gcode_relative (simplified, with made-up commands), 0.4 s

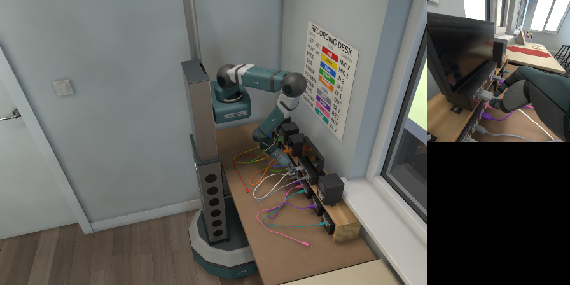R 295 -260 140, 59 -4 -81, 0 -100 5, 2, tips 15 35 124, 16 59 125, 6 44 74. Base. Camera -240 -1339 1219, 11 79 -60, 97 -21 -9

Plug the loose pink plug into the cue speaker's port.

G91 G1 X-2.9 Y-0.6 Z8.6 A0.0 B0.0 C-0.2 S4.6
M100 (index) -0.5 1.1 -0.2
